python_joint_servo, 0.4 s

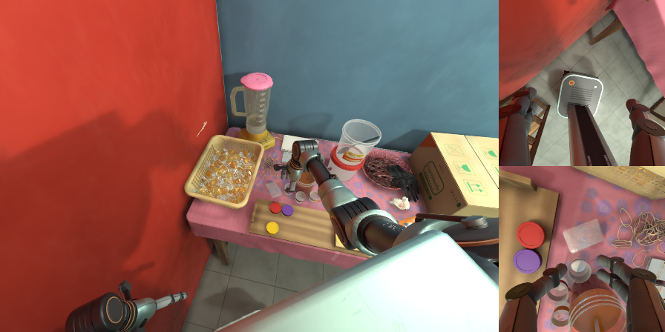R joints 25 17 53 22 -72 6, 557 -372 70, 13 8 -99, 94 -31 10, 43, tips 0 -30 146, 12 30 147, -12 30 147. L joints -29 -5 124 7 -92 98, 272 179 130, 6 -19 -98, 17 -97 19, 126, tips 0 75 145, 12 -74 147, -12 -74 147. Torso joints 858. Base. Camera 123 -28 863, 57 -23 -79, -37 -93 0
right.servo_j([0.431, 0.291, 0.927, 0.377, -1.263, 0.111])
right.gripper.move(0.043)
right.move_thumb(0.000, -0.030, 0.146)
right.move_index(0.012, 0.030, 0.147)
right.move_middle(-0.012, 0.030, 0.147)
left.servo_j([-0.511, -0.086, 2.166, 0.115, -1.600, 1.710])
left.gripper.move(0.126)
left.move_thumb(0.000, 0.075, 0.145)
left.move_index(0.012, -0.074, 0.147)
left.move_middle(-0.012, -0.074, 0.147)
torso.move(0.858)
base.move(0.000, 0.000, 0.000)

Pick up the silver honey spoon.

right.servo_j([0.173, 0.364, 1.203, 0.784, -0.951, 0.372])
right.gripper.move(0.029)
right.move_thumb(0.000, -0.023, 0.145)
right.move_index(0.012, 0.022, 0.147)
right.move_middle(-0.012, 0.022, 0.147)
